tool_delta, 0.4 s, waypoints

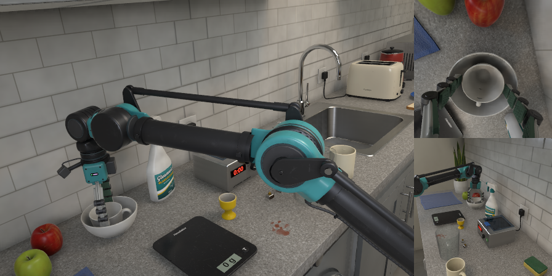R -315 497 764, 0 100 0, -17 0 99, 96. Camera 564, -3 37 93, 100 8 0

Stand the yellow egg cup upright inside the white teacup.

R485499458500500500500
